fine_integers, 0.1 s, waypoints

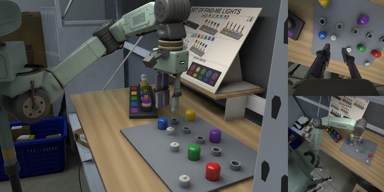R 631 -167 116, -1 1 -100, 47 -88 -1, 35. Base. Camera 426 -828 376, 19 92 -33, 98 -20 -1
63102,-16692,11563,-30376,-7604,54,3474,0,0,0

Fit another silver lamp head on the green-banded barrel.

62654,-23749,8563,-30587,-7225,-3,3476,-28,13,1
